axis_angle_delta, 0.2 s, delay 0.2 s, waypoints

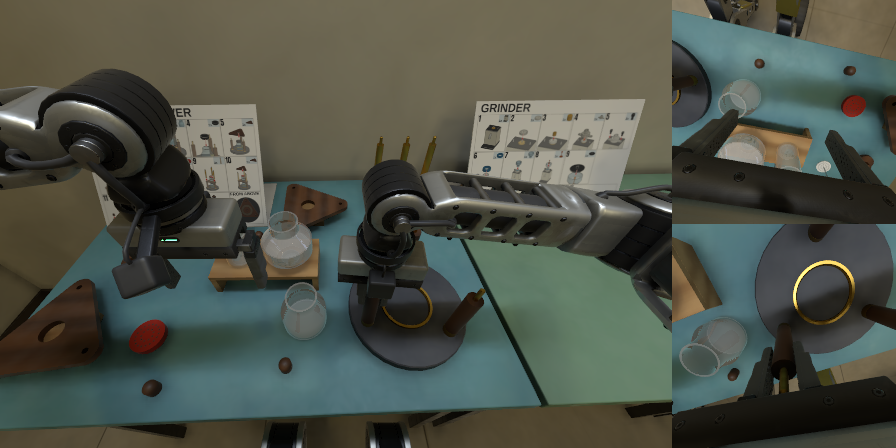R 319 -60 120, 0 0 -100, -10 -100 0, 24. L 301 160 204, 0 0 -100, 0 100 0, 110. Base. Head 0 46. Camera 121 0 495, 69 0 -72, 0 -100 0

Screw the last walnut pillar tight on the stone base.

right position: 0.0 0.0 0.1; rotation: 0.00 0.00 -1.00 51.4; gripper: 0.0
left position: 0.0 0.0 0.0
base: 0.0 0.0 0.0
head: -0.1 0.5
